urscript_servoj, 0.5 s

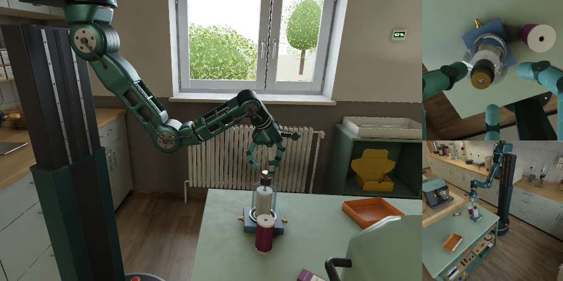R joints -17 30 93 23 -83 149, 562 190 252, 8 4 -100, -60 -79 -8, 64, tips 0 -41 153, 35 20 152, -35 20 153. Torso joints 812. Base. Camera 680 -601 640, -35 87 -35, 93 38 0
servoj([-0.2894, 0.5158, 1.6167, 0.3996, -1.4549, 2.5922])
rq_move(144)
set_thumb([0.000, -0.041, 0.153])
set_index([0.035, 0.020, 0.152])
set_middle([-0.035, 0.020, 0.153])
set_torso([0.812])
set_base([0.000, 0.000, 0.0000])

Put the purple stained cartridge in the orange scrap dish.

servoj([-0.1288, 0.2873, 1.7009, 0.3769, -1.0843, 2.5920])
rq_move(128)
set_thumb([0.000, -0.045, 0.153])
set_index([0.039, 0.023, 0.153])
set_middle([-0.039, 0.023, 0.153])
set_base([0.000, 0.000, -0.0007])
